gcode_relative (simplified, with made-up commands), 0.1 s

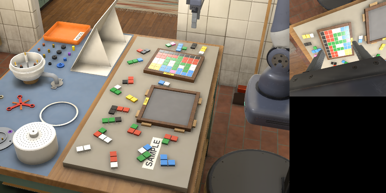R 437 -99 290, 0 0 -100, 1 100 0, 79. Base. Camera 261 1429 1035, 20 -77 -61, -97 -26 0

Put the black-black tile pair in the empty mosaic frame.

G91 G1 X1.9 Y-18.0 Z-14.2 A0.0 B0.0 C-0.3 S63.5
